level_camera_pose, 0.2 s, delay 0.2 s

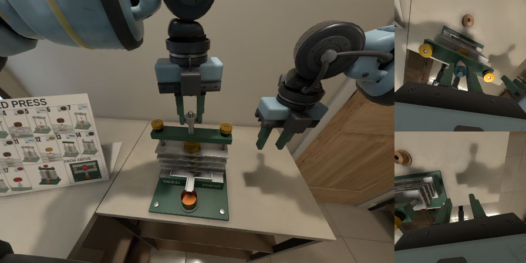R 188 250 230, 0 100 0, 100 0 1, 41. L -15 181 248, 0 100 0, 99 1 11, 29. Base. Head 5 42. Camera 451, 0 67 74, 100 0 0
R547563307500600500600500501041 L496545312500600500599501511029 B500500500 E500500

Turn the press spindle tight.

R547563308 L496545312500600500571500430020
